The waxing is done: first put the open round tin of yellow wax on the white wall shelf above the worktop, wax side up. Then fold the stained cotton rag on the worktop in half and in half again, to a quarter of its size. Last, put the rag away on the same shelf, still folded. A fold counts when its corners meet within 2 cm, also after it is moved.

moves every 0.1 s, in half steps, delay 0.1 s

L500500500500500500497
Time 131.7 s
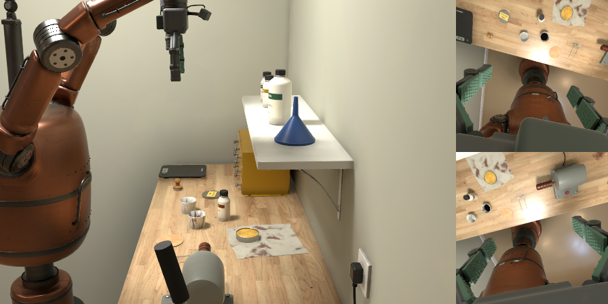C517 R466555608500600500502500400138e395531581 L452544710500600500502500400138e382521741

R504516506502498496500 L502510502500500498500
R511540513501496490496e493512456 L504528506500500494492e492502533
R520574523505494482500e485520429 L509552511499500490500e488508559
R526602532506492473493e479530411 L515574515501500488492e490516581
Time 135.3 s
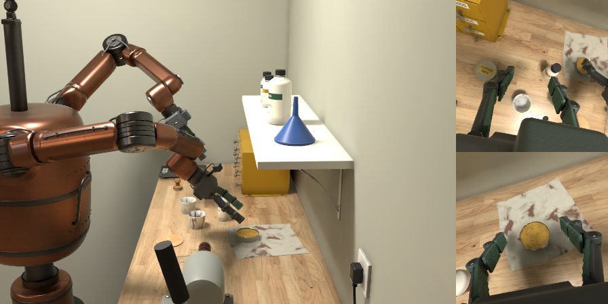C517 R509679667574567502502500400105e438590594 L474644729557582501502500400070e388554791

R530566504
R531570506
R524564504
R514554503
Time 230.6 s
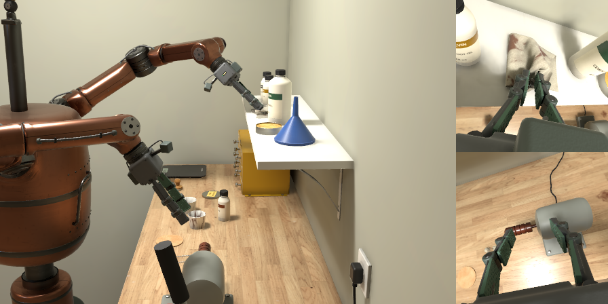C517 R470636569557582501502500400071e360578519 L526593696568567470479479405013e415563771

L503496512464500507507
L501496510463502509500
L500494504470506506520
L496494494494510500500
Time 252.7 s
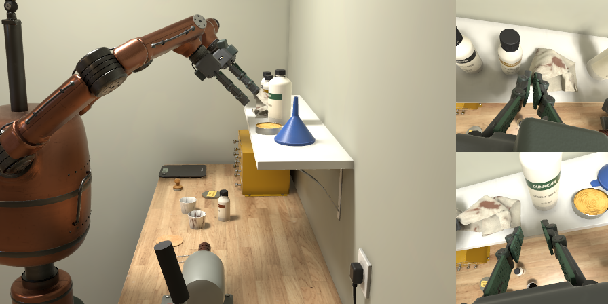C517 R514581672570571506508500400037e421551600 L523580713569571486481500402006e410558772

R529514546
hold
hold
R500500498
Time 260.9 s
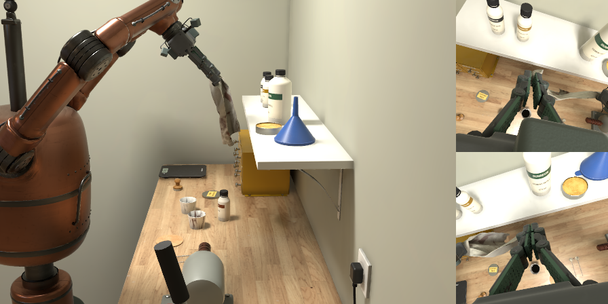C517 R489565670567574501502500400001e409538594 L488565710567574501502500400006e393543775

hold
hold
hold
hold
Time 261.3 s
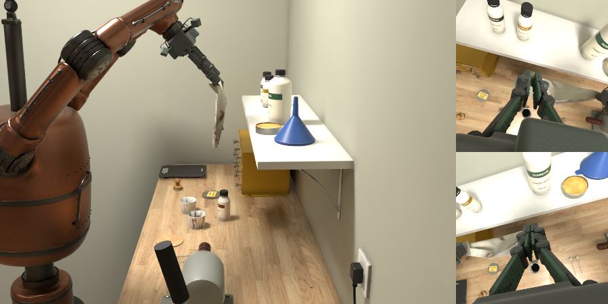C517 R489565670567574501502500400001e409538594 L488565710567574501502500400006e393543775

hold
L500500498
hold
hold
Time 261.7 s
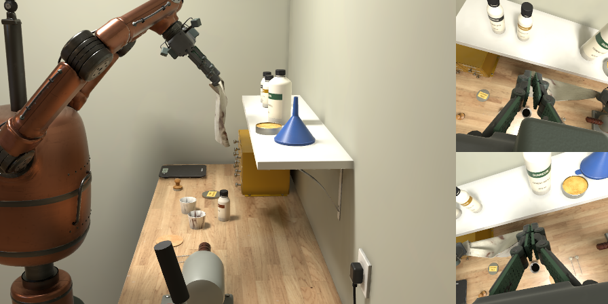C517 R489565670567574501502500400001e409538594 L488565710567574501502500400006e393543775

hold
hold
hold
hold
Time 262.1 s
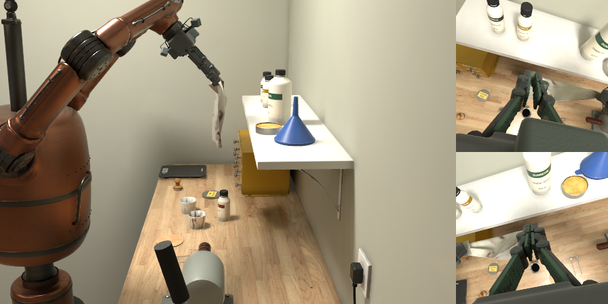C517 R489565670567574501502500400001e409538594 L488565710567574501502500400006e394542775

hold
hold
hold
hold
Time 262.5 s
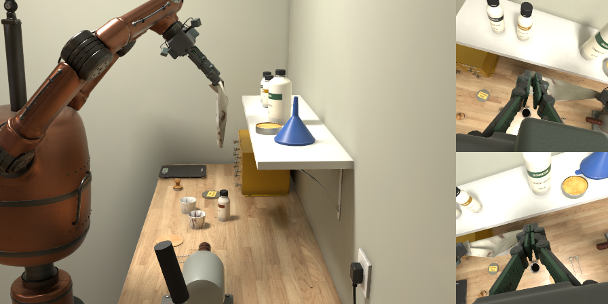C517 R489565670567574501502500400001e409538594 L488565710567574501502500400006e394542775

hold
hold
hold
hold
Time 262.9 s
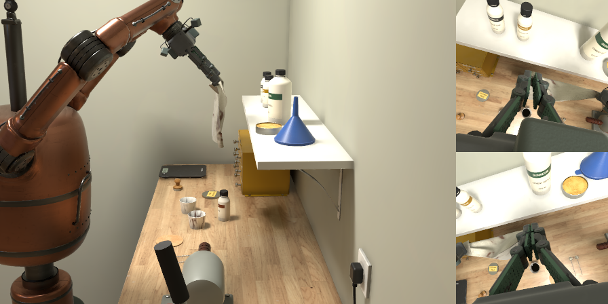C517 R489565670567574501502500400001e409538594 L488565710567574501502500400006e394542775

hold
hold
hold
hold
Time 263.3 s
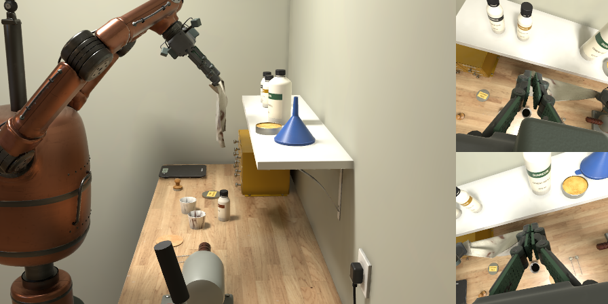C517 R489565670567574501502500400001e409538594 L488565710567574501502500400006e394542775

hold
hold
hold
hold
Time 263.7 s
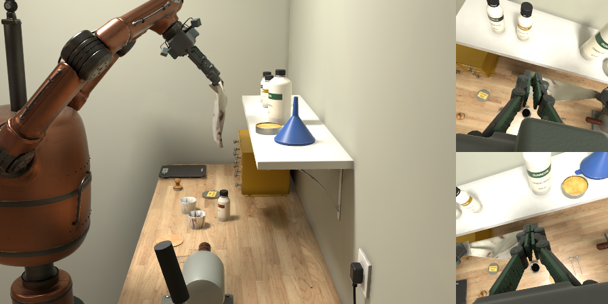C517 R489565670567574501502500400001e409538594 L488565710567574501502500400006e394542775

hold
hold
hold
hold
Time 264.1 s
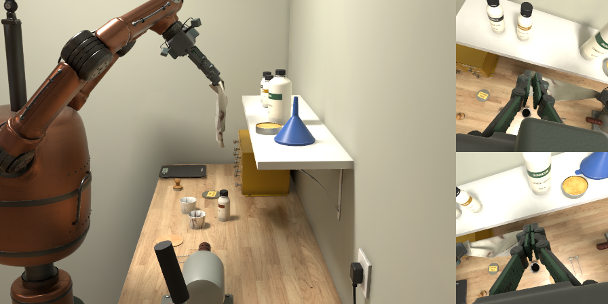C517 R489565670567574501502500400001e409538594 L488565710567574501502500400006e394542775

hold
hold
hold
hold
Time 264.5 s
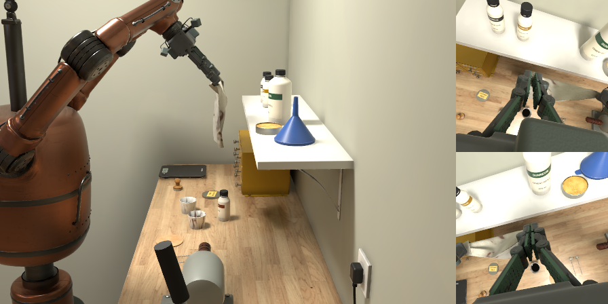C517 R489565670567574501502500400001e409538594 L488565710567574501502500400006e394542775

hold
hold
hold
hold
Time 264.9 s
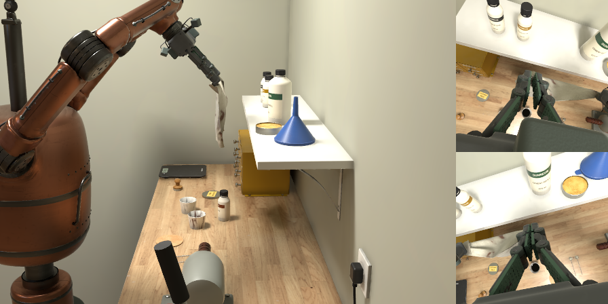C517 R489565670567574501502500400001e409538594 L488565710567574501502500400006e394542775

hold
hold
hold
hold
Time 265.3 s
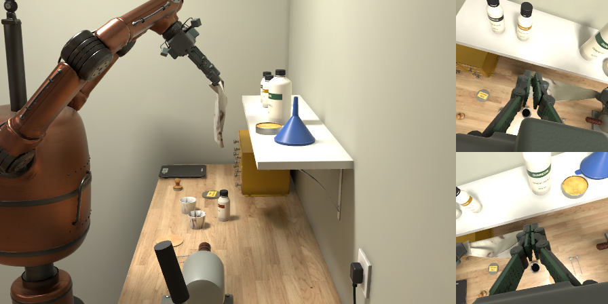C517 R489565670567574501502500400001e409538594 L488565710567574501502500400006e394542775

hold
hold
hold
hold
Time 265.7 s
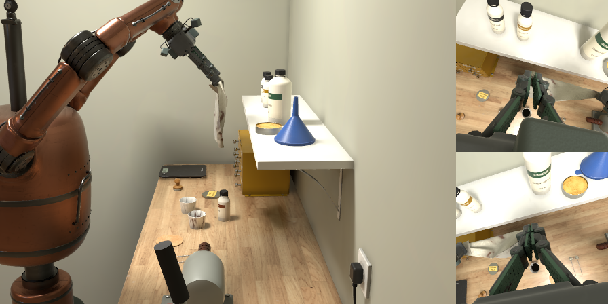C517 R489565670567574501502500400001e409538594 L488565710567574501502500400006e394542775

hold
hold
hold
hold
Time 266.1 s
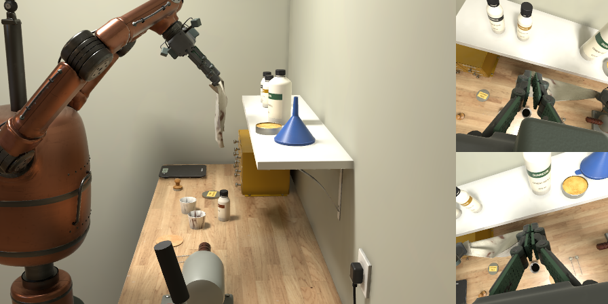C517 R489565670567574501502500400001e409538594 L488565710567574501502500400006e394542775

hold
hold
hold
R494518478500500496500 L495518480500500496500
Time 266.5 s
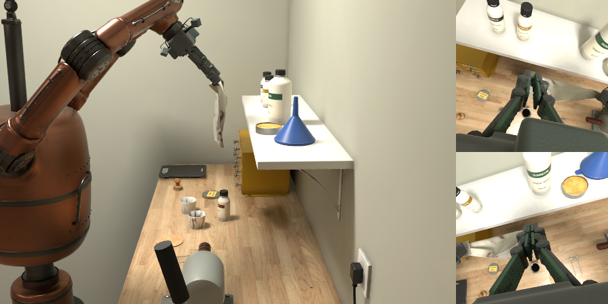C517 R489565670567574501502500400001e409538594 L488565710567574501502500400006e394542775

R489538457499500492500 L489538461501500492500e498494494
R483560433501500488500 L483560437501500488500
R480570419501500488500 L480570421501500486500
R480574413501500488500 L480576415501500486500
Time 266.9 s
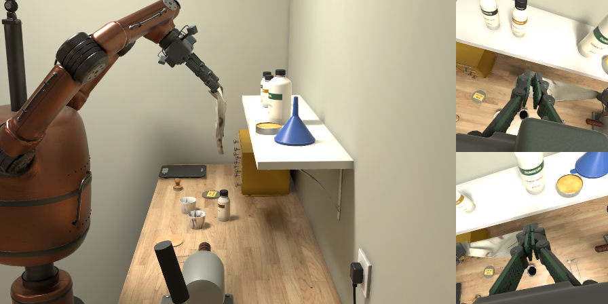C517 R487573662571570501502500400001e407540582 L486573702571571502502500400006e394542773

R482580415501500486500e471522404 L482580417499500486500
R484588423499500484500 L484588425499500484500
R489594429501500482500 L489596433499500482500
R493604438501500480500 L496606442500502478500e529498460
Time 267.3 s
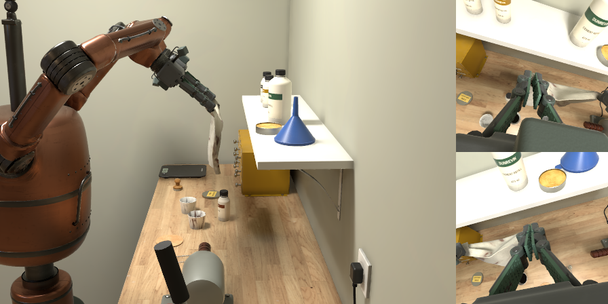C517 R485584650576565501502500400001e403543570 L484585691576565502502500400006e397541769

R502612448500500478500 L503614454500502476500e533502455
R507620457500500476500 L507620461500502474500
R509622463500500474500 L509622465500500472500
R511622465500500472500 L512622467500500472500
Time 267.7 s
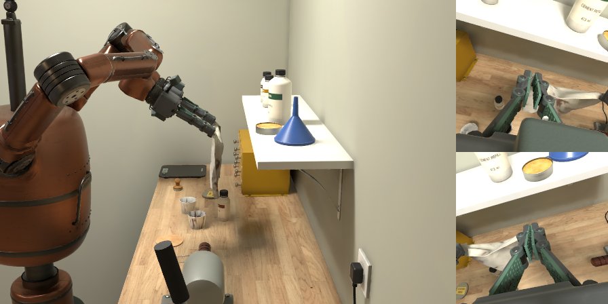C517 R485605641585552501502500400001e403550559 L485606682585552502502500400006e404542759

R515618465500500472500 L518618467500500472500
R530606470500500474500 L532604472500500474500
R547590479500500478500e549552510 L549588478500500478500
R565566487501500482500 L565564489501500482500
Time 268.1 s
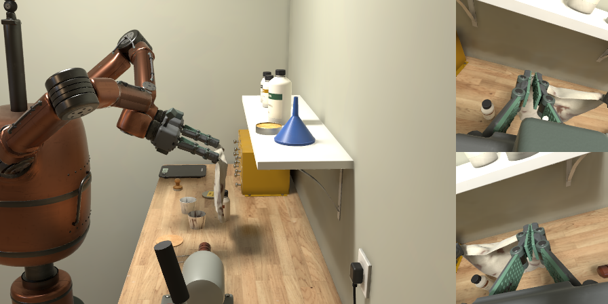C517 R490623636592539502502500400001e410559558 L489624677592539502502500400006e416550747

R578546494499500486500 L578546496501500486500
R586532498499500488500 L584532502499500488500
R590526499499500488500 L588526501499502488500
R592524499501500488500 L590522503499502490500
